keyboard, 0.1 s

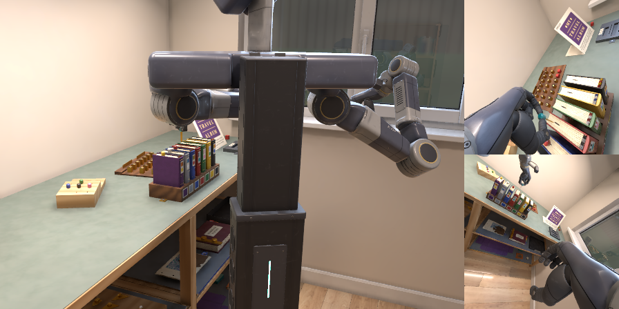R 436 300 1459, -2 99 14, -72 -11 68, 50, tips 15 14 124, 21 79 125, 4 79 125, -13 80 122, -27 82 109. L -191 377 1614, -3 100 3, 55 4 -84, 3, tips 18 -34 106, 18 -58 108, 7 -45 63, -11 -43 56, -22 -42 51. Base. Camera 590, 0 28 96, 100 -2 0

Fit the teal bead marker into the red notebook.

L> f3 x3
